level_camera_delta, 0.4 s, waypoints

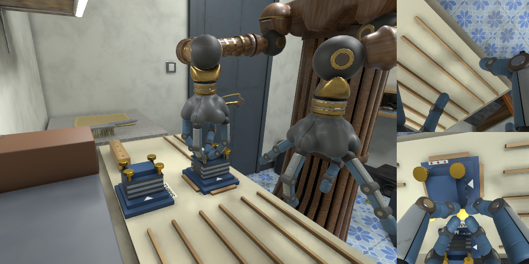R 25 262 612, 3 100 9, -37 9 -92, 19, tips 0 -20 176, 19 0 176, 0 19 176, -20 0 177. L 255 276 435, 0 100 0, 87 0 49, 88, tips 0 54 179, 146 0 158, 0 -54 179, -146 0 157. Camera 391, 1 31 95, 100 -2 0

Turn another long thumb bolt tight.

R501503502503587508485t500505497i492501496m499491495r511498494 L500501500500500500499t500501500i501500500m500500500r500500501
